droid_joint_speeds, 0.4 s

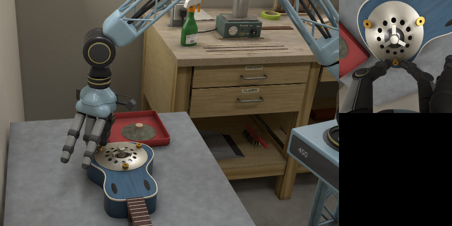R joints 45 36 19 100 -15 47 -61, 647 -343 87, 0 0 -100, 73 68 0, 20, tips 0 -23 176, 30 124 157, 0 21 178, -30 124 157. Torso joints 507. Camera 1017 730 780, -42 -78 -46, -89 45 7

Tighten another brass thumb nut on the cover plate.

[0.23, 0.06, 0.31, 0.00, -0.23, 0.05, -1.13, 0.88, 0.000, 0.005, 0.000, 0.000, 0.000, 0.000, 0.000, -0.004, 0.000, 0.000, 0.000, 0.000, 0.000]
